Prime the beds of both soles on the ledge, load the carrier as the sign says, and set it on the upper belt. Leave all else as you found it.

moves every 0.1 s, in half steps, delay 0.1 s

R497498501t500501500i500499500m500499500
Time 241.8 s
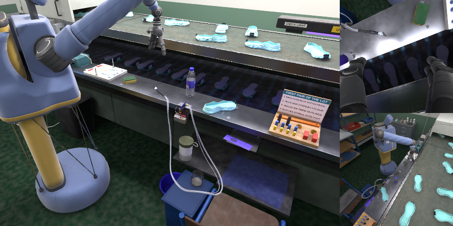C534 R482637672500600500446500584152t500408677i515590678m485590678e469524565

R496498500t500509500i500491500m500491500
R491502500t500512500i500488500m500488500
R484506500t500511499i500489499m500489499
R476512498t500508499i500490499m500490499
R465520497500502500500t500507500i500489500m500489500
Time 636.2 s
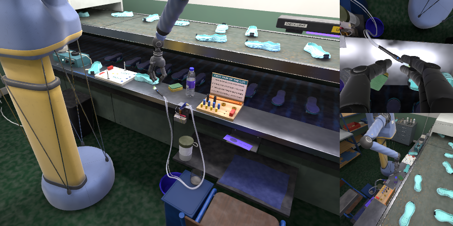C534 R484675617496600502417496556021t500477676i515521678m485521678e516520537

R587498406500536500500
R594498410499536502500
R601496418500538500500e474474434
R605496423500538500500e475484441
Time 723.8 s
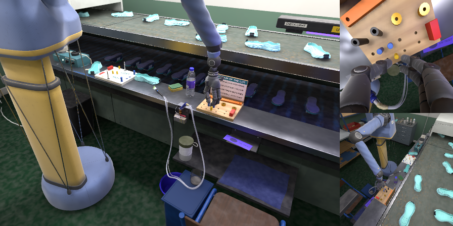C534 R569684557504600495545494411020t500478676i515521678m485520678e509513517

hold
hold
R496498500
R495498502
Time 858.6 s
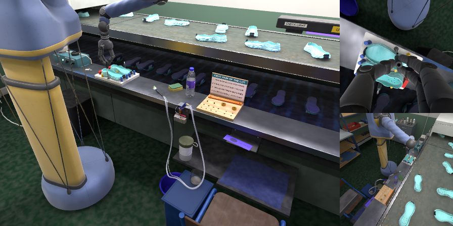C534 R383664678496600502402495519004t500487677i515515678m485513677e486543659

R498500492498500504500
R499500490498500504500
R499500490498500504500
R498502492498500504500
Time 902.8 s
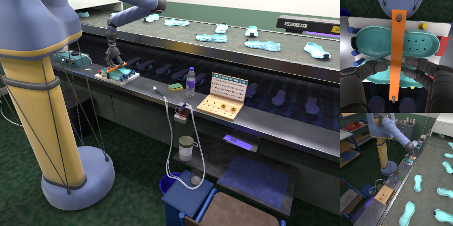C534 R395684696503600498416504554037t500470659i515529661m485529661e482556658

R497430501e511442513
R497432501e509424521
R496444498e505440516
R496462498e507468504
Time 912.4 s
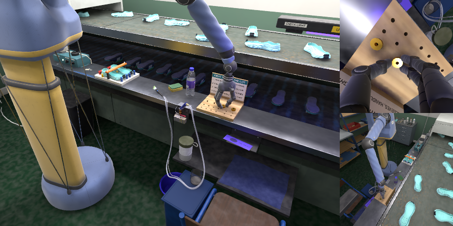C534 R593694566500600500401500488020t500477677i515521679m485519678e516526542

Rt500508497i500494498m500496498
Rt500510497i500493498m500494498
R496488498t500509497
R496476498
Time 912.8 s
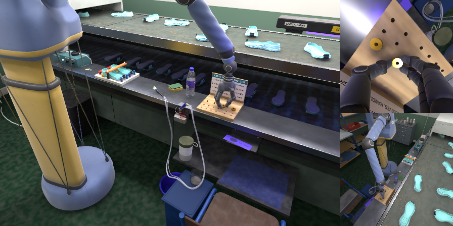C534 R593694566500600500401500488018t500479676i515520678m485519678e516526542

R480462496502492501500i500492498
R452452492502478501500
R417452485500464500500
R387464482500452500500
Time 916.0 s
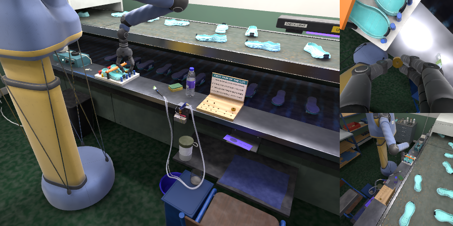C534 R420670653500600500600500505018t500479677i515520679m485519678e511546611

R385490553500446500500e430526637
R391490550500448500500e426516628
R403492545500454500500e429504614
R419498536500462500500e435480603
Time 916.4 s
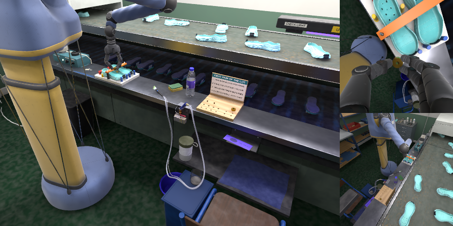C534 R397669665500600499590500544018t500479677i515520679m485518678e495552642

R444506524500474500500e449466582
R468512512502486501500e473468547
R490514501e491486513
R498506499
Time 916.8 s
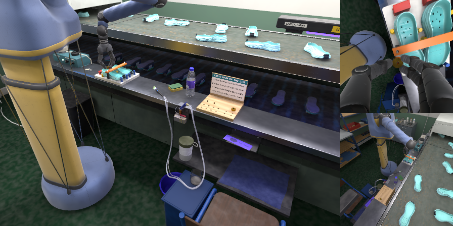C534 R384670671501600500579500561018t500479677i515520678m485518678e483547661

R499500497499500502500
hold
hold
hold
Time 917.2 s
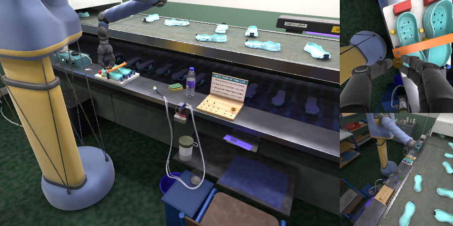C534 R384671671500600500579500562018t500479677i515520678m485518678e483547661

hold
hold
R498498499501500498500
hold
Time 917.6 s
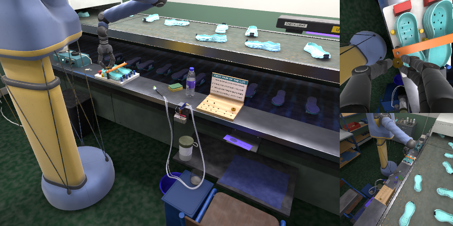C534 R384671671500600500579501562018t500479677i515520678m485518678e483547661

hold
R496498500
R494500503
R492500507
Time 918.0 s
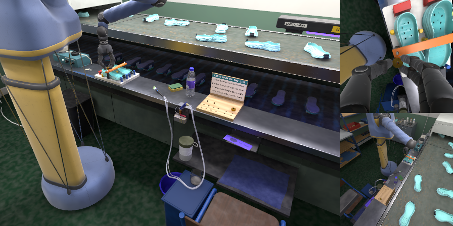C534 R384672671500600500579500562018t500479677i515520678m485518678e483547661

R492500507
R492500507
R492500507
R491500509
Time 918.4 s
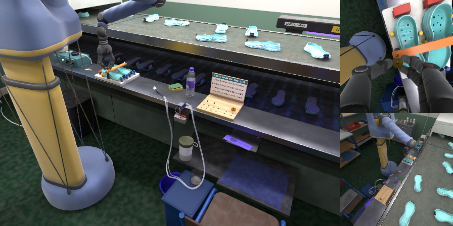C534 R383672673500600500579500562018t500479677i515520678m485518678e481547663

R490500506
R493500505
R494500503
R497500501
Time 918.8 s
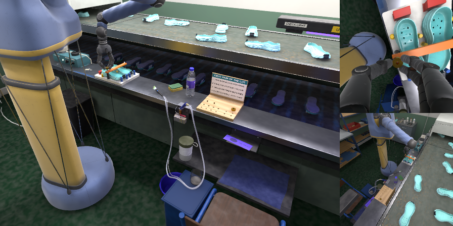C534 R381673675500600500579500562018t500479677i515520678m485518678e480548664

R498500499
R498500499
R496502498
R496502498
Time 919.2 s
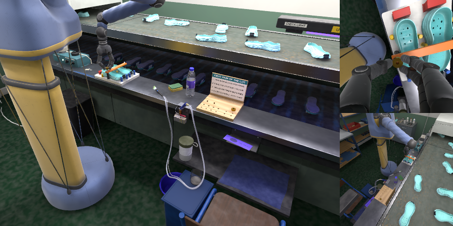C534 R381673675500600500579500562018t500479677i515520678m485518678e480548664

R498502499
R498498499
hold
hold
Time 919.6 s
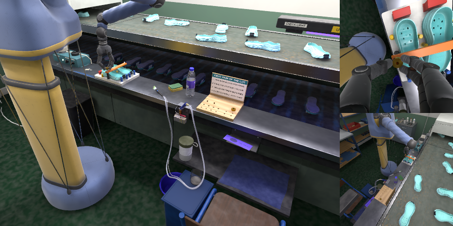C534 R381674675500600500579500562018t500479677i515520678m485518678e480548664

hold
hold
hold
R499492497
R501486494499500502500
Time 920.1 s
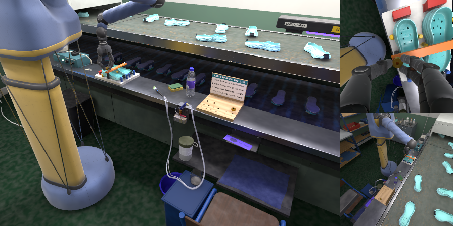C534 R381674675500600500579500562018t500479677i515520678m485518678e480548664

R508488486
R511492479
R510496481
R507496488
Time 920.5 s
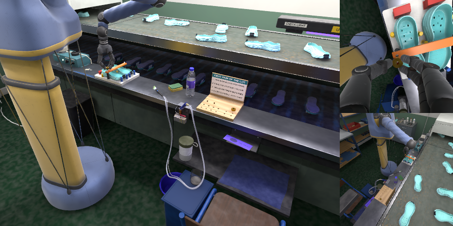C534 R383672672499600500579501562018t500479677i515520678m485518678e483547661

hold
hold
hold
hold
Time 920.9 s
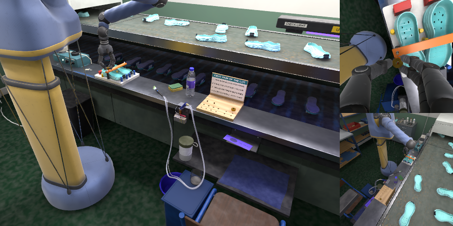C534 R384672671499600500579501562018t500479677i515520678m485518678e484547660

hold
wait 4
R498500499
hold
hold
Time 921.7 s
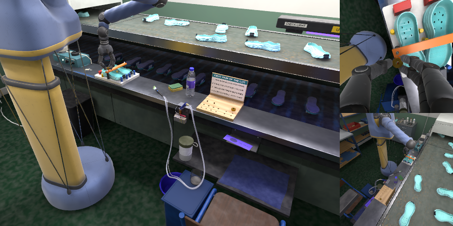C534 R384672671499600499579501562018t500479677i515520678m485518678e484547660

hold
R496498500
R495498502
R493498505
R490498506
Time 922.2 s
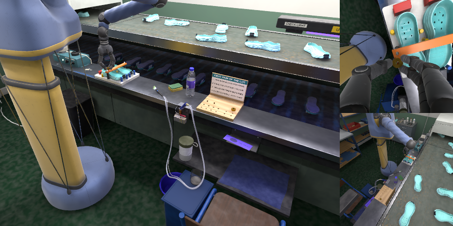C534 R384672671499600499579501562018t500479677i515520678m485518678e484548660

R489498508
R492498507
R492498507
R491500509
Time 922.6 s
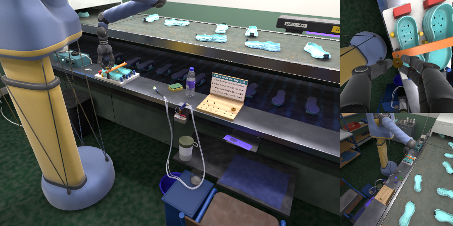C534 R383673673499600499579501562018t500479677i515520678m485518678e482548662

R491500509
R493500505
R495500502
R496500500
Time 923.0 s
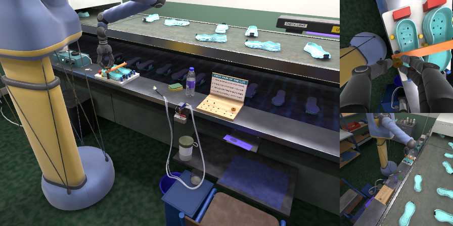C534 R381673675499600499579501562018t500479677i515520678m485518678e481548663

hold
R498500499
R498502499
R496502498
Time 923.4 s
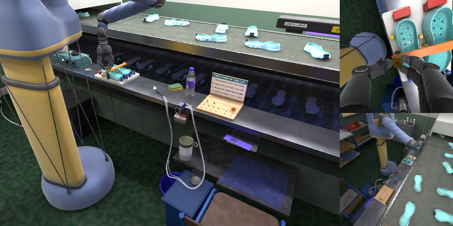C534 R381674675499600499579501562018t500479677i515520678m485518678e481549663

R498498499
hold
R498496499
hold
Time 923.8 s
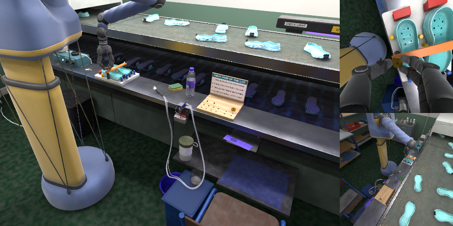C534 R381674675499600499579501562018t500479677i515520678m485518678e481549663

hold
hold
R497492496
R501488494
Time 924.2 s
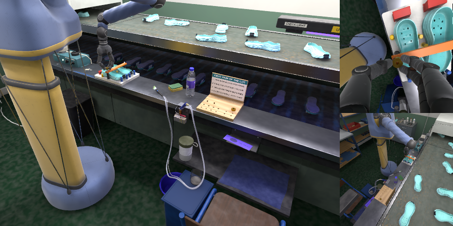C534 R381674675499600499579501562018t500479677i515520678m485518678e481549663

R508488486
R512494482
R510496482
R507498488
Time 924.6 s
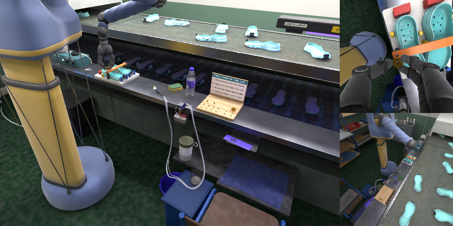C534 R384672672499600500579501562018t500479677i515520678m485518678e483548661

R501498494
hold
hold
hold
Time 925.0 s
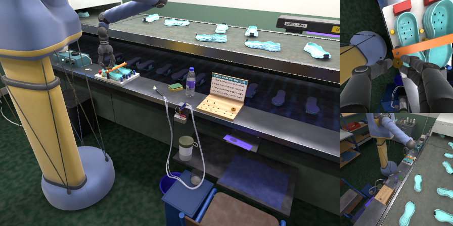C534 R384672671499600499579501562018t500479677i515520678m485518678e484548660

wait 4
R496498500
R494498503
R492498507
R492498507
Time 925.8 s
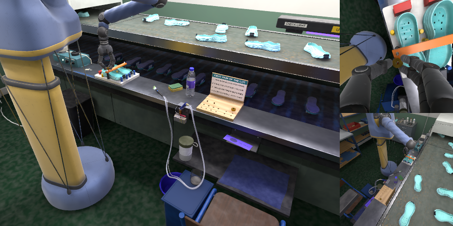C534 R384672672499600499579501562018t500479677i515520678m485518678e483548660

R492498507
R492498507
R492500507
R493500505
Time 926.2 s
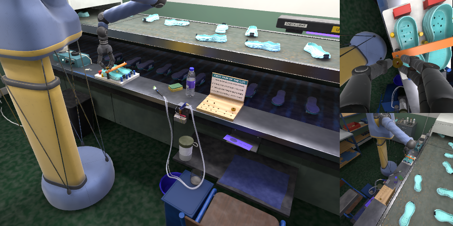C534 R382672673499600499579501562018t500479677i515520678m485518678e482548662

R494500503
R495500502
R496500500
hold
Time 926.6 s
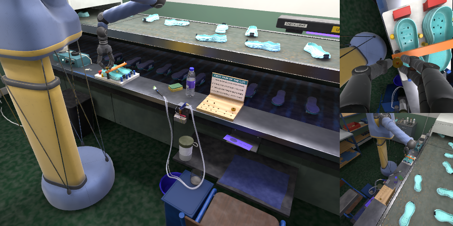C534 R382673674499600499579501562018t500479677i515520678m485518678e481549663

R498500499
R498502499
R498504499
R496502498
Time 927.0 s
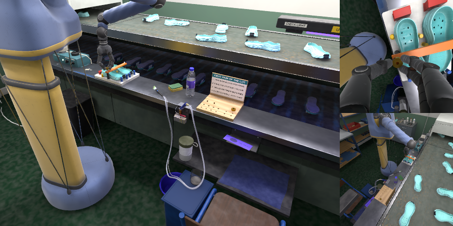C534 R382674675499600499579501562018t500479677i515520678m485518678e481549663

R496496498
hold
hold
R498498499
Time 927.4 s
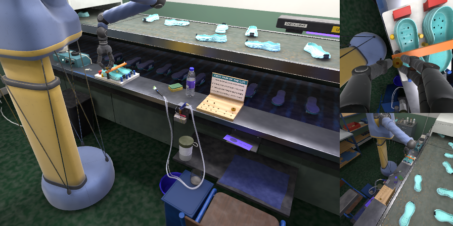C534 R382674674499600499579501562018t500479677i515520678m485518678e481549663

hold
hold
R499492497
R501488494
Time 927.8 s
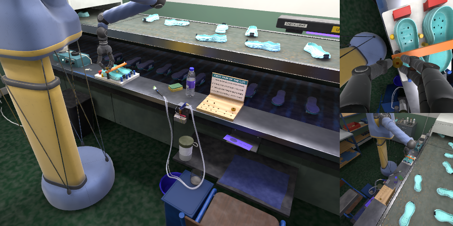C534 R382674674499600499579501562018t500479677i515520678m485518678e481549663

R508488486
R513494480
R511496483
R504498488
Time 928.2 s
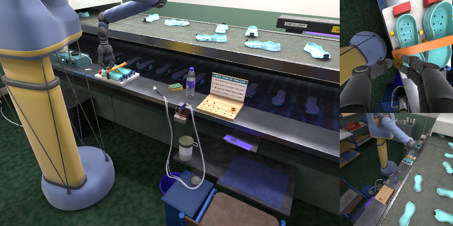C534 R384672672499600500579501562018t500479677i515520678m485518678e483548660

R501498494
hold
hold
hold
R496496498
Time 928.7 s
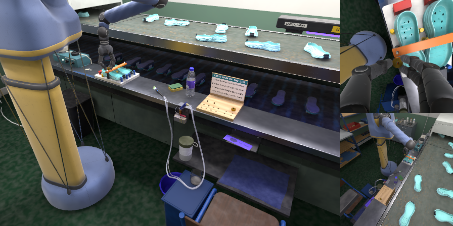C534 R385672671499600499579501562018t500479677i515520678m485518678e484548659

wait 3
R497498501
R496498503
R494498503
R491498504
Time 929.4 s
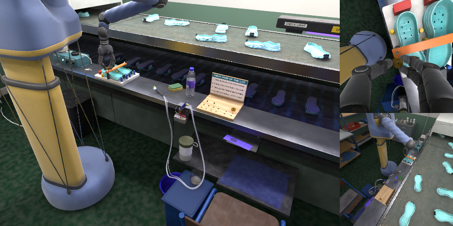C534 R384672671499600499579501562018t500479677i515520678m485518678e484548659

R490498506
R492498507i500491496m500497499
R492500507
R492500507
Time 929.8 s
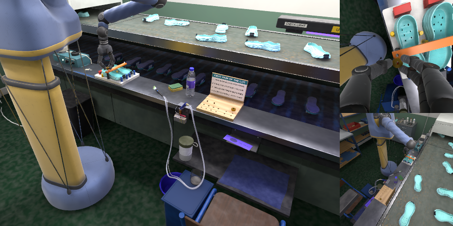C534 R383672673499600499579501562018t500479677i515520678m485518678e483548661

R492498507
R492498507
R493500505
R494500503
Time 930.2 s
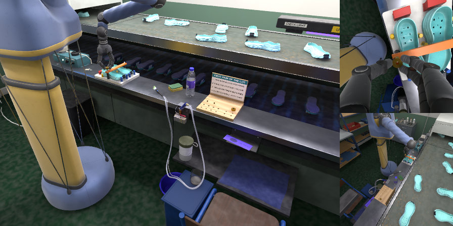C534 R382673674499600499579501562018t500479677i515520678m485518678e481549662

R495500502
Rt500505498i500494498m500499500
R498500499
R498500499
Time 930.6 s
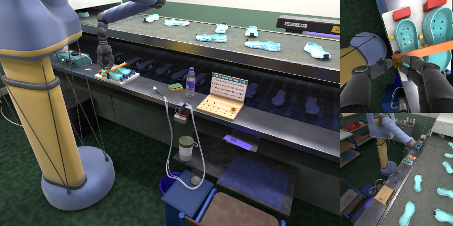C534 R381673675499600499579501562018t500479677i515520678m485519678e481549663

R498502499
R496502498
R496502498
R498498499t500506498i500493498m500497499
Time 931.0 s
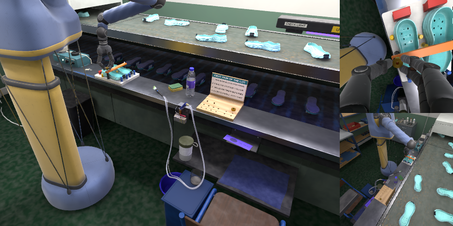C534 R381674675499600499579501562018t500479676i515520678m485519678e481550663

R498496499
hold
hold
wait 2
R498492495t500505499i500493498m500498500
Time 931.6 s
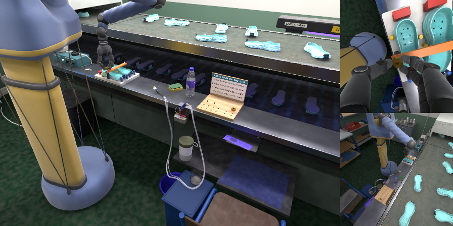C534 R381674675499600499579501562018t500479676i515520678m485519678e481550663

R502486492
R509488484m500498499
R513492480
R510496481
